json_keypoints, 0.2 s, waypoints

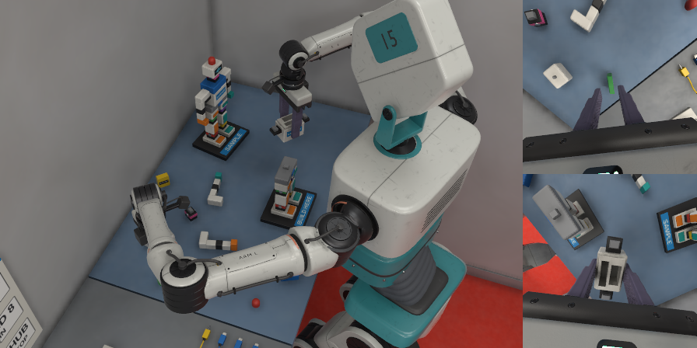R 456 -125 199, 0 -1 -100, 95 -30 0, 50. L 452 394 95, 0 0 -100, -98 20 0, 34. Base. Camera -293 857 1389, 43 -50 -75, -75 -66 1
{"right": {"points": [455.4, -124.0, 319.4, 422.5, -114.2, 199.2, 488.7, -135.3, 199.5]}, "left": {"points": [452.0, 394.6, 215.3, 425.3, 399.5, 95.3, 478.5, 388.7, 95.2]}, "base": [0.0, 0.0, 0.000]}

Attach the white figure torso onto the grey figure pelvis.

{"right": {"points": [437.1, -97.7, 336.3, 407.7, -93.3, 216.3, 466.6, -102.3, 216.3]}, "left": {"points": [451.9, 394.6, 215.2, 425.2, 399.4, 95.2, 478.4, 388.7, 95.2]}, "base": [0.1, 0.2, 0.000]}
